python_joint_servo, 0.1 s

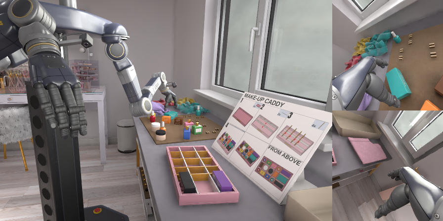R joints 81 68 -65 127 54 -100 48, 401 -330 1013, 0 0 -100, 94 -34 0, 96, tips 15 -12 123, 21 106 124, 4 106 125, -13 107 122, -28 104 102. L joints 43 25 50 97 -8 -77 -18, 167 652 823, 0 0 -100, -20 -98 0, 96, tips 15 11 123, 24 -104 125, 7 -106 126, -10 -40 66, -22 -39 60. Torso joints 558. Base. Camera 762 -610 1143, -43 87 -24, 89 45 2
right.servo_j([1.407, 1.196, -1.142, 2.213, 0.941, -1.740, 0.845])
right.gripper.move(0.096)
right.move_thumb(0.015, -0.012, 0.123)
right.move_index(0.021, 0.106, 0.124)
right.move_middle(0.004, 0.106, 0.125)
right.move_ring(-0.013, 0.107, 0.122)
right.move_little(-0.028, 0.104, 0.102)
left.servo_j([0.753, 0.431, 0.868, 1.691, -0.146, -1.345, -0.320])
left.gripper.move(0.096)
left.move_thumb(0.015, 0.011, 0.123)
left.move_index(0.024, -0.104, 0.125)
left.move_middle(0.007, -0.106, 0.126)
left.move_ring(-0.010, -0.040, 0.066)
left.move_little(-0.022, -0.039, 0.060)
torso.move(0.558)
base.move(0.000, 0.000, 0.000)

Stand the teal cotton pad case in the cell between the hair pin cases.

left.servo_j([0.753, 0.429, 0.869, 1.689, -0.145, -1.342, -0.320])
left.move_thumb(0.015, 0.012, 0.123)
left.move_index(0.024, -0.106, 0.124)
left.move_little(-0.021, -0.039, 0.059)
